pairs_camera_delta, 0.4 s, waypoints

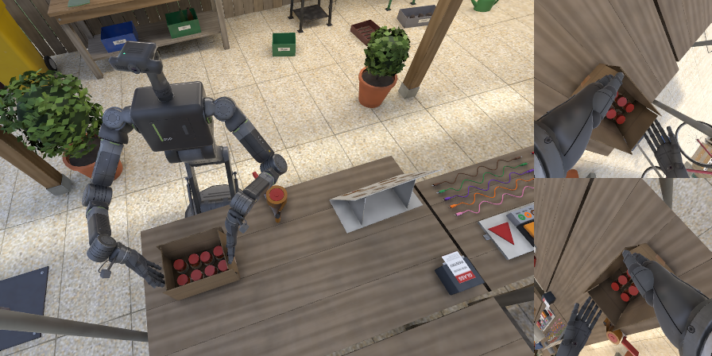R -376 321 1031, 96 -7 27, -7 87 50, 30, tips 55 104 74, 27 143 97, 4 155 101, -18 145 98, -39 121 88. L -210 271 1054, -87 50 2, -42 -71 -57, 31, tips 56 -104 75, 27 -143 97, 4 -156 99, -18 -146 96, -40 -123 85. Base. Camera 1281, -5 -54 -84

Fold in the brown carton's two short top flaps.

R: position x=+6 y=-1 z=+3 rotation rx=+0.2 ry=+0.4 rz=-0.6 grip=-1 thumb thumb_x=+0 thumb_y=+0 thumb_z=+0 index index_x=+0 index_y=+0 index_z=+0 middle middle_x=+0 middle_y=-3 middle_z=+3 ring ring_x=+0 ring_y=-1 ring_z=+1 little little_x=-1 little_y=+1 little_z=-3 | L: position x=-6 y=+3 z=+1 rotation rx=-0.2 ry=-0.6 rz=+0.7 grip=-3 thumb thumb_x=+0 thumb_y=+0 thumb_z=+0 index index_x=+0 index_y=+0 index_z=+0 middle middle_x=+0 middle_y=+7 middle_z=+7 ring ring_x=+0 ring_y=+2 ring_z=+2 little little_x=+0 little_y=+1 little_z=+1 | base forward=+0 left=+0 turn_left=+0.0
